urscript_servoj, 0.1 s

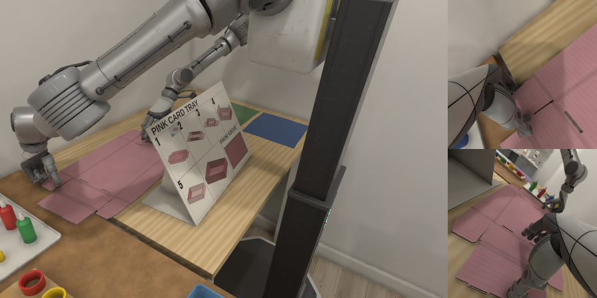R joints 48 31 -86 89 84 -24 -41, 503 19 26, 0 16 -99, -3 99 16, 104, tips 9 -8 133, 25 112 135, 7 113 135, -11 113 131. L joints 30 50 -58 75 53 -53 34, 579 420 4, -43 -1 -90, -90 -2 43, 16, tips 15 -28 127, 17 -72 128, 7 -47 75, -11 -44 67. Torso joints 940. Base. Camera -196 785 630, 40 -74 -54, -86 -51 7
servoj([0.8343, 0.5455, -1.5018, 1.5525, 1.4716, -0.4219, -0.7076]) # right
rq_move(0) # right
set_thumb([0.009, -0.008, 0.133]) # right
set_index([0.025, 0.112, 0.135]) # right
set_middle([0.007, 0.113, 0.135]) # right
set_ring([-0.011, 0.113, 0.131]) # right
servoj([0.5294, 0.8648, -1.0089, 1.3052, 0.9296, -0.9192, 0.5999]) # left
rq_move(216) # left
set_thumb([0.015, -0.028, 0.127]) # left
set_index([0.017, -0.072, 0.128]) # left
set_middle([0.007, -0.047, 0.075]) # left
set_ring([-0.011, -0.044, 0.067]) # left
set_torso([0.940])
set_base([0.000, 0.000, 0.0000])

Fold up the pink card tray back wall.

servoj([0.8284, 0.5445, -1.4950, 1.5447, 1.5041, -0.4195, -0.7453]) # right
rq_move(3) # right
set_thumb([0.009, -0.007, 0.133]) # right
servoj([0.5307, 0.8656, -1.0091, 1.3063, 0.9308, -0.9183, 0.5959]) # left
rq_move(215) # left
set_thumb([0.015, -0.027, 0.130]) # left
set_index([0.018, -0.072, 0.127]) # left
set_middle([0.007, -0.047, 0.076]) # left
set_ring([-0.011, -0.044, 0.068]) # left
